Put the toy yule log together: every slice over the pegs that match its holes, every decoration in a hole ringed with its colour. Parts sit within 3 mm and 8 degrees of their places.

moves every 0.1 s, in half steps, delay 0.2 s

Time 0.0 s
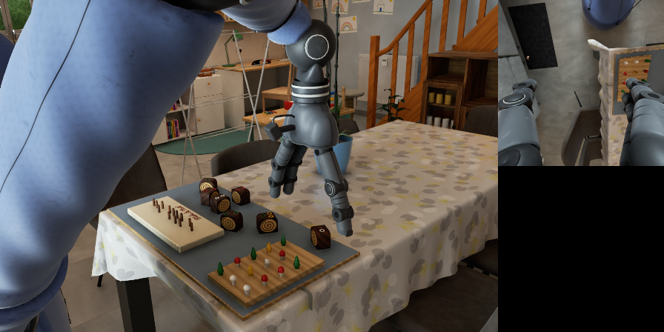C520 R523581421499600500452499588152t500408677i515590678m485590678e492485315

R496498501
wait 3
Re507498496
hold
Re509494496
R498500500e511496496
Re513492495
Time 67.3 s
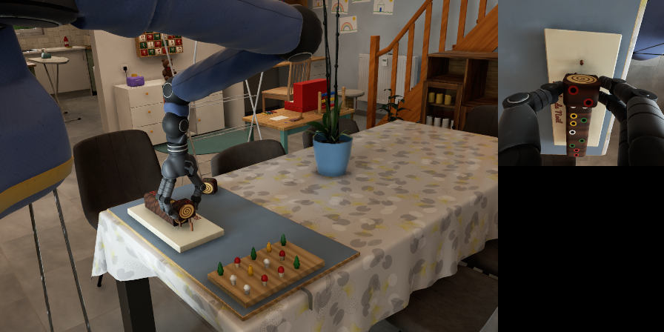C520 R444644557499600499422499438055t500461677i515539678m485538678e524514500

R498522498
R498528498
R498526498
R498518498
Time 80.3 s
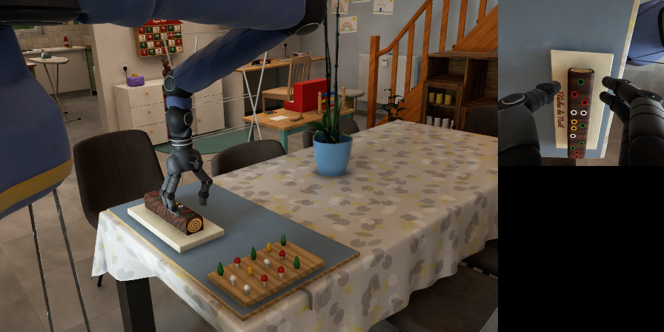C520 R450637550501600496421499438073t500452677i515547678m485547678e526499501

hold
hold
R498496498
hold
R498496498
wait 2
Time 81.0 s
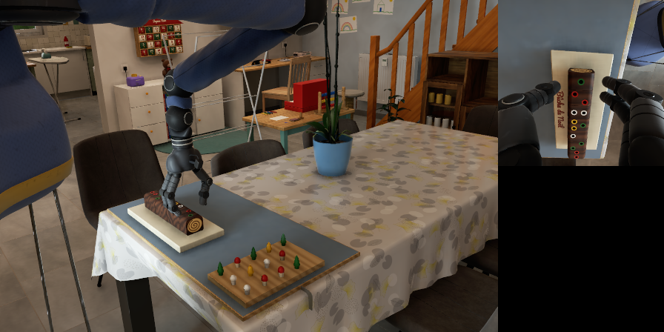C520 R450637550502600496421499438073t500452677i515547678m485547678e526499501

Rt500497501i500503501m500503501
Rt500488503i500513503m500513503
Rt500476504i500528503m500522503
Rt500464500i500531500m500534500
Ri500528497m500531497
Rt500485497i500517497
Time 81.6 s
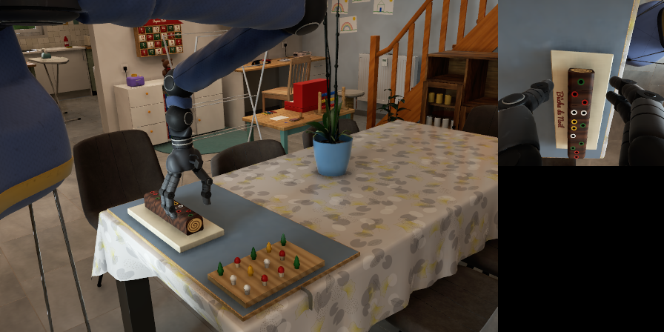C520 R450637550502600496421499438124t500426681i515573682m485571682e526499501

Rt500492497i500509498
hold
Rt500497499
R499492494500498500500t500508500i500492500m500492500
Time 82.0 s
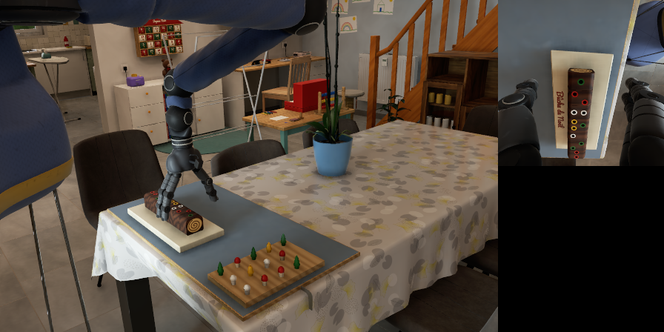C520 R450637550502600496421499438152t500408677i515590678m485590678e526499501

R503482487t500513500i500488500m500488500
R508478478500498500500t500511499i500490499m500489499e517482484
R512480471500496500500t500509499i500490499m500490499
R513486465500496500500t500507500i500490500m500489500
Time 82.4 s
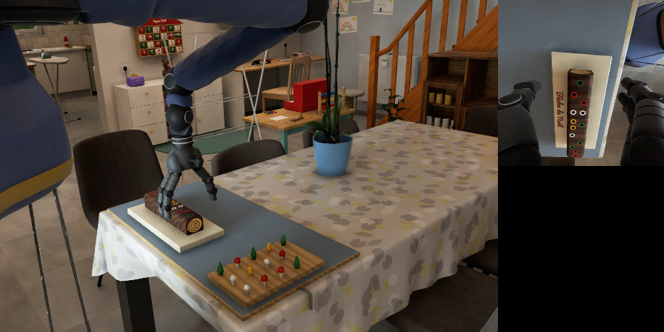C520 R451635548501600496422499437136t500420677i515579679m485579678e528497499

R513490465500496500500t500506500i500489500m500488500
R513490465500496500500t500506500i500488500m500488500
R513492465500496500500t500507500i500489500m500488500
R513492465500496500500t500508500i500489500m500488500
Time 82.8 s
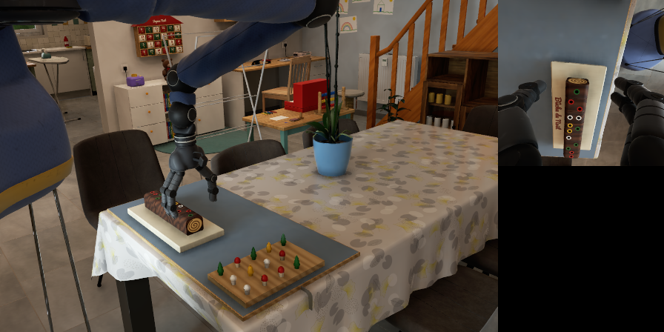C520 R454632541501600497424499435114t500428677i515565678m485564678e533495494

R513492465500496500500t500508500i500488500m500488500
R513492465500496500500t500509500i500488500m500488498
R513492465500496500500t500509500i500488495m500488492
R515492464500496500500t500509500i500488489m500488487
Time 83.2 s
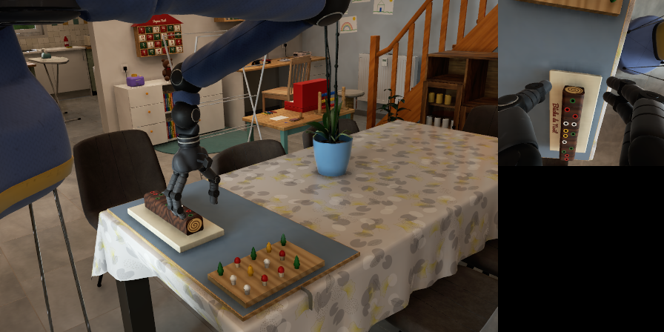C520 R457631534501600497426499433090t500438677i515551678m485549677e537494489

R513492465500494500500t500509500i500487483m500488485e520494471
R513494465t500510497i500489487m500489490e519490474
R513492465500496500500t500512490i500490493m500490495e520494469
R515492464500496500500t500512486i500491498m500491499
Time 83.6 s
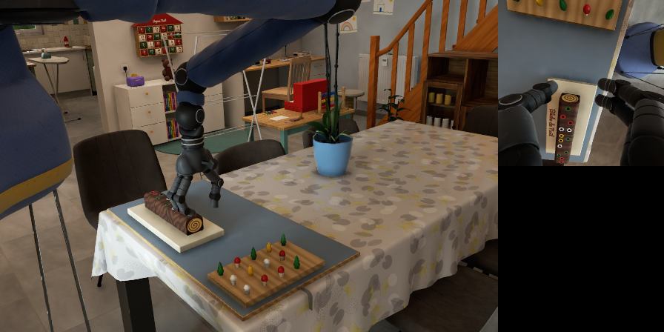C520 R461630526501600498429499430061t500450676i515533662m485533661e542492483

R513492463500494500500t500512486i500495500m500495500
R513494463500494500500t500510491i500495500m500495500
R513492465500494500500t500508496i500496500
R513492465500496500500t500506499
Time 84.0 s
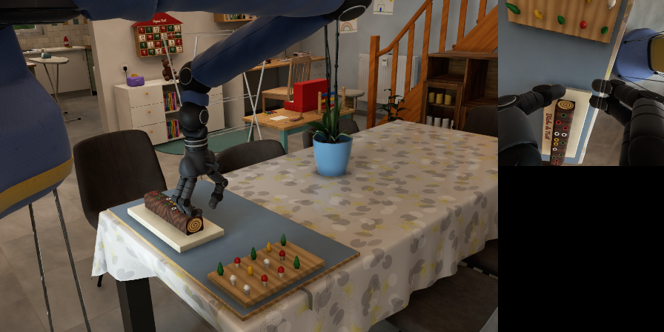C520 R464629519501600498431499427036t500466659i515525660m485524660e546492476

R513492465500496500500t500505500
R513492465500494500500
R513492467500494500500t500503499i500499499m500499499
R513494465500494500500t500503500i500499500m500499500e519492463
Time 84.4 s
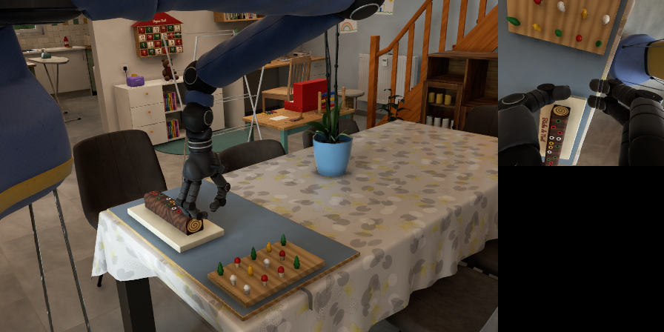C520 R468628512501600498434499425027t500473658i515522660m485522660e550491469

R515494464t500501500m500498500
R513494465500496500500t500503499i500497499m500497499
R513496465500494500500t500501500i500501500m500501500
R513498465500494500500t500501501
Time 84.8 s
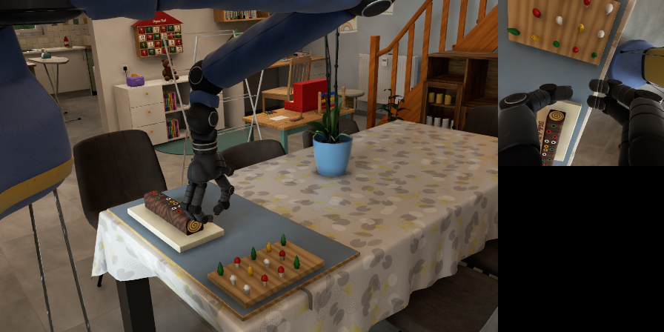C520 R471627505501600499437499423023t500476658i515521660m485520660e554490462

R513500463500496500500
R513500463500496500500
R513502465500496500500
R513504465500494500500
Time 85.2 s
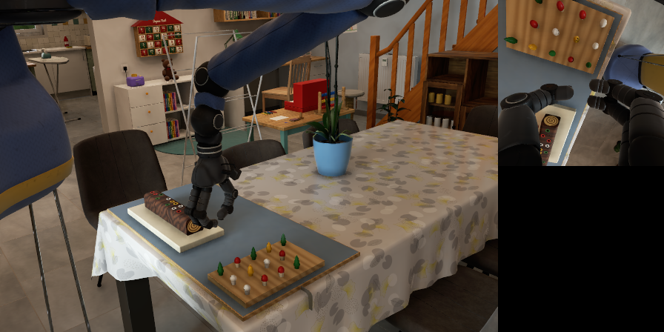C520 R474627497500600499439499420023t500477659i515522660m485522660e557490454

R513508465502494500500
R513510467
R514512468500496500500
R510516469500496500500
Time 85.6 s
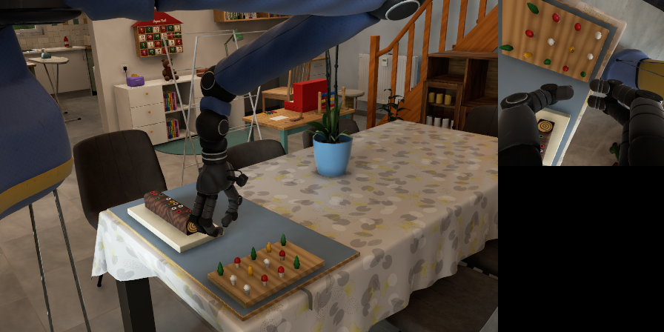C520 R478629490500600500442500418023t500477659i515522660m485522660e560492445

R508522472500496500500e508530453
R507526474500496500500e508538451
R508528478500496500500
R506530482502496500500
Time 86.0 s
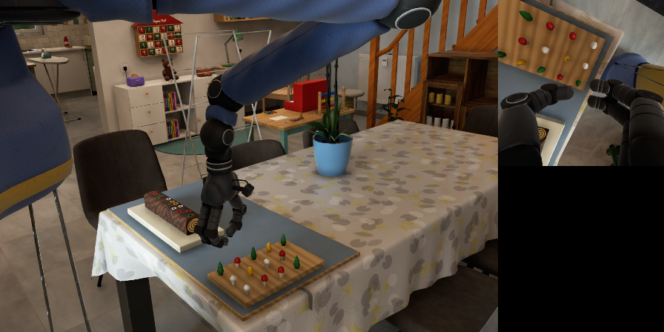C520 R480634485500600499445500417023t500477659i515522660m485522660e562497437

R503532487502496500500
R500534490500496500500
R498534492500496500500
R499534496
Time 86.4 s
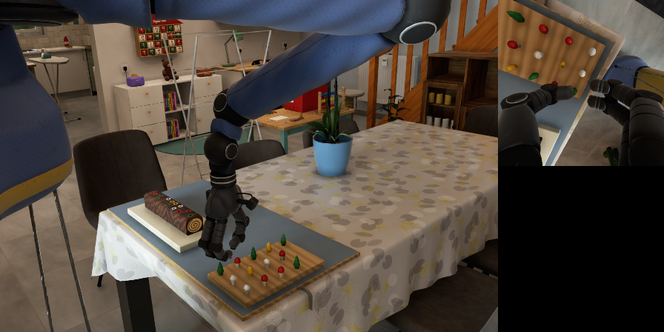C520 R482641482500600500447500415023t500477659i515522660m485522660e562502434

R500534498
R498524498
hold
hold
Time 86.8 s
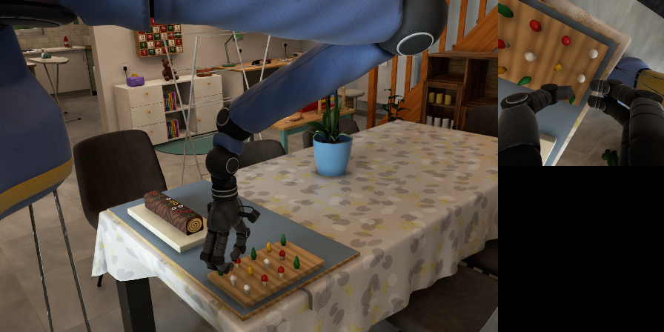C520 R482648481500600500448500414023t500477659i515522660m485522660e562506434

hold
hold
hold
hold
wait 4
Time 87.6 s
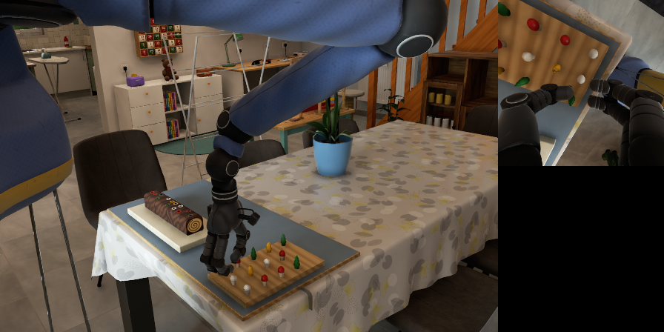C520 R482648481500600500448500414023t500477659i515522660m485522660e562506434

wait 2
R498516498
R495532497e497514505
R495536497
R498528498
R500520498
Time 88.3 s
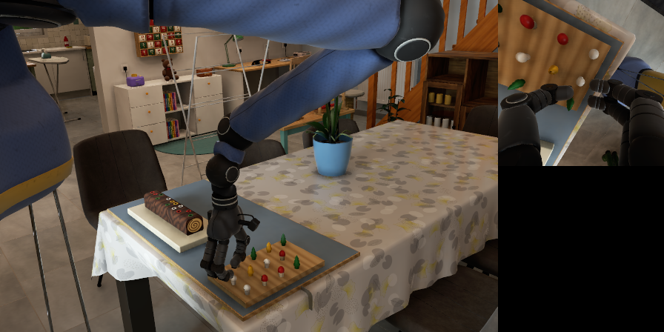C520 R481654481500600500448500414023t500477659i515522660m485522660e561508436

R498514498
R496508499
hold
hold
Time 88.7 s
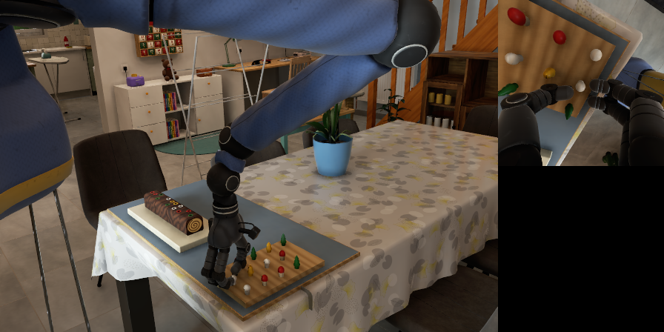C520 R482658481500600500448500414023t500477659i515522660m485522660e560511436

hold
Rt500505500i500495501m500495501
hold
Rt500505500i500495500m500495500
Rt500503500i500494500m500494500
Rt500503500i500494500m500494500
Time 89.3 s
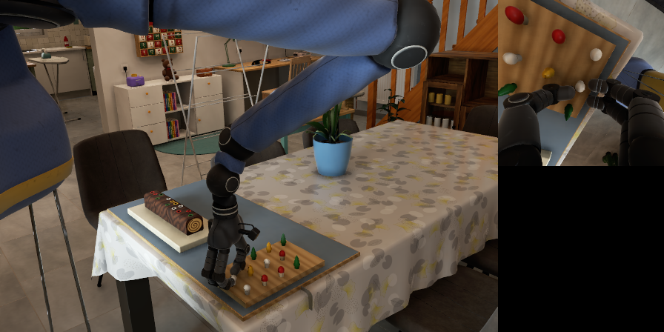C520 R482658481500600500448500414015t500481659i515518661m485518661e560511436

Rt500503500i500495500m500495500
Rt500504500i500494500m500494500
Rt500499499i500500499m500494499
Rt500501498i500498498m500499499
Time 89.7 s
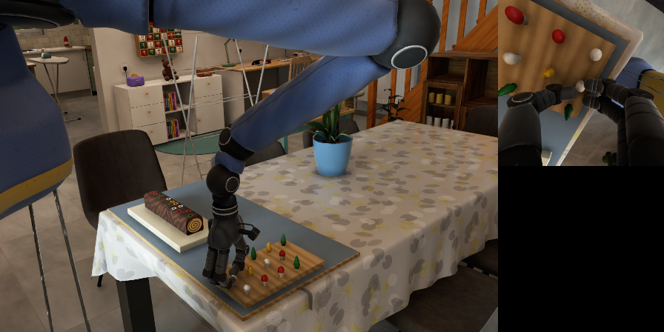C520 R481658481500600500448500414006t500484659i515513661m485512661e560511436

Rt500503497i500497497m500500498
R498494500i500497499m500501499
R498486500i500496499m500499500
R498480498t500503499
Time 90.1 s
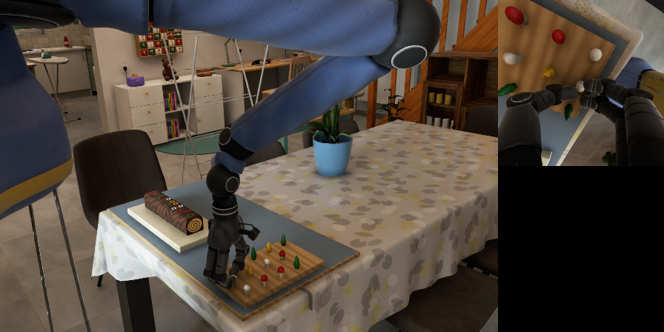C520 R482658481500600500448500414004t500484658i515513660m485509659e560511436

R498478498t500502499i500497499m500500501
R498464500m500501500
R497438503t500502499
R487418523e504456511
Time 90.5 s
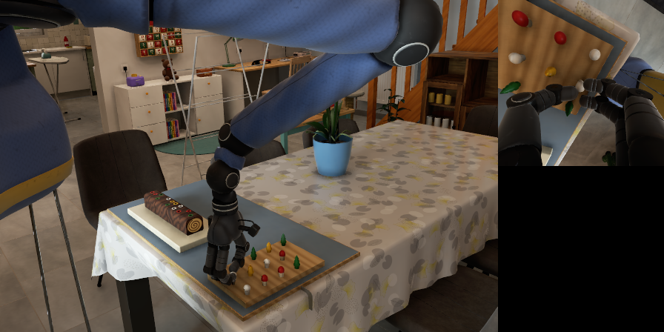C520 R482654481500600500448500414004t500484659i515513661m485508660e561508435

R468414554e493456555
R453426588e480462596
R445452608
R441474617t500503499i500496499m500499500
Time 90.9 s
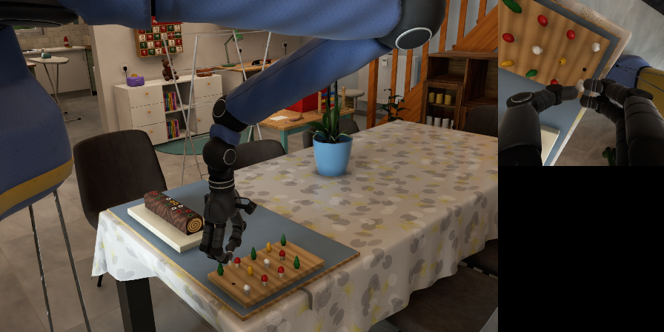C520 R478638488500600501448500414005t500484659i515513661m485509659e560500445

R437486620t500502499i500497499
R439492617e444502614
R439494617e439502609
R439496615m500501500e440500601
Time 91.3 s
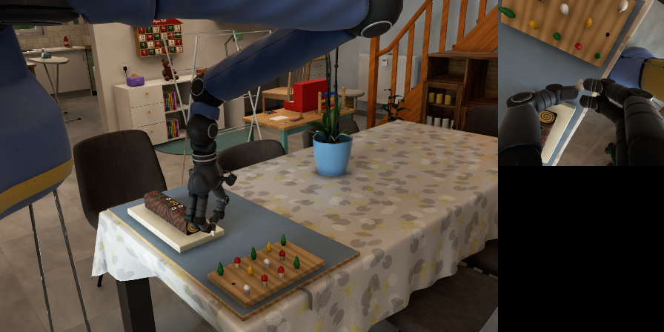C520 R466634513500600500448500414004t500484659i515513661m485508659e549499471

R437496618e436502595
R439496619
R439496619
R441498615
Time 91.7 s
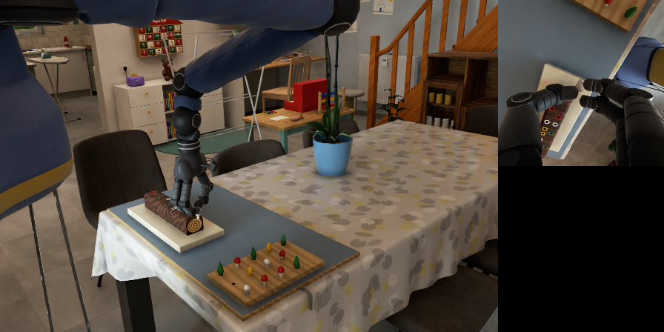C520 R454634537500600499448499414004t500484659i515513661m485509659e534499492

R442500610
R452506592t500503499m500499500e437506560
R466514562i500496498e455508540
R482514532e476512519
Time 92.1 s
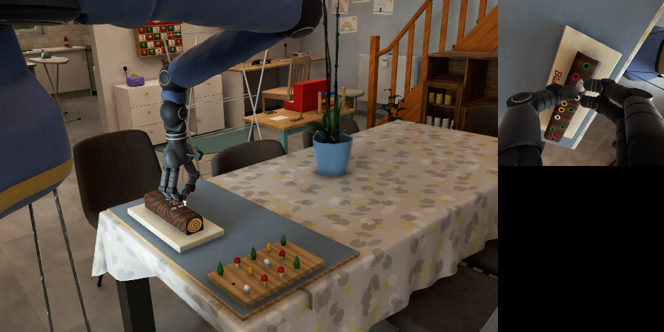C520 R441634562500600499448499414005t500484659i515513661m485509659e519501508

R492506512t500504498m500499500
R496498501
hold
Ri500495498
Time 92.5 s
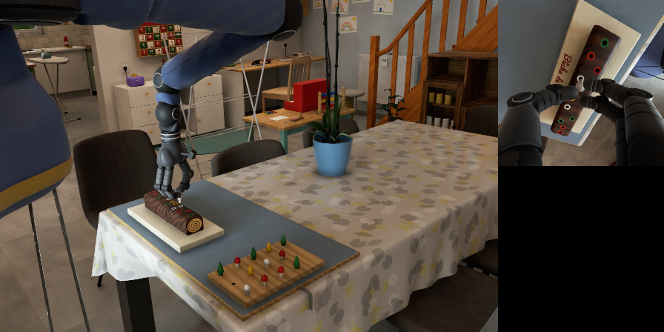C520 R438637568500600499448500414004t500484659i515513661m485508659e515502511

hold
hold
hold
hold
